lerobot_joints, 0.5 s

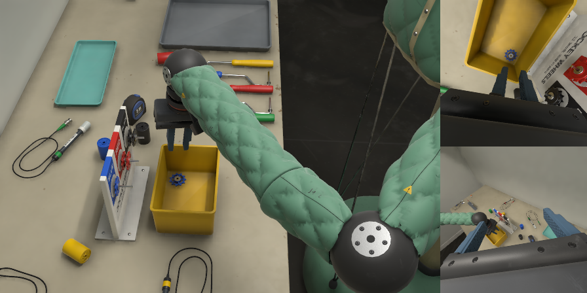R joints 41 71 -16 140 -109 57 30, 622 -270 1368, 74 53 -40, 57 -82 -3, 110. L joints 65 37 -80 111 63 -87 -18, 704 64 938, 12 -5 -99, 99 0 12, 23. Torso joints 789. Camera 782 883 1762, -15 -69 -71, -98 21 0
{"right_j1.pos": 40.5, "right_j2.pos": 71.0, "right_j3.pos": -16.4, "right_j4.pos": 140.3, "right_j5.pos": -108.9, "right_j6.pos": 56.8, "right_j7.pos": 29.9, "right_grip.pos": 100, "left_j1.pos": 64.6, "left_j2.pos": 37.2, "left_j3.pos": -80.3, "left_j4.pos": 111.1, "left_j5.pos": 63.0, "left_j6.pos": -86.6, "left_j7.pos": -17.9, "left_grip.pos": 21, "t1.pos": 789.4}

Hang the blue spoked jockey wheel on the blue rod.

{"right_j1.pos": 40.6, "right_j2.pos": 71.0, "right_j3.pos": -16.4, "right_j4.pos": 140.3, "right_j5.pos": -108.9, "right_j6.pos": 56.8, "right_j7.pos": 29.9, "right_grip.pos": 100, "left_j1.pos": 62.9, "left_j2.pos": 34.8, "left_j3.pos": -78.0, "left_j4.pos": 107.8, "left_j5.pos": 65.7, "left_j6.pos": -90.8, "left_j7.pos": 1.6, "left_grip.pos": 21, "t1.pos": 789.2}
